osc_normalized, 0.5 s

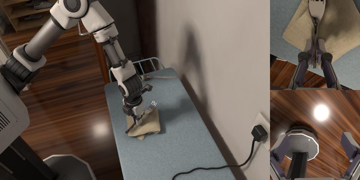R 679 -248 899, 0 0 -100, 0 -100 0, 96. L 490 372 915, 0 0 -100, 98 -21 0, 8. Camera 840 -56 1701, -42 53 -74, 85 51 -11

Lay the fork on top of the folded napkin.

[-0.001, 0.003, 0.002, 0.000, 0.000, 0.000, -1.00, -0.001, -0.001, -0.042, 0.000, 0.000, 0.000, 0.99]
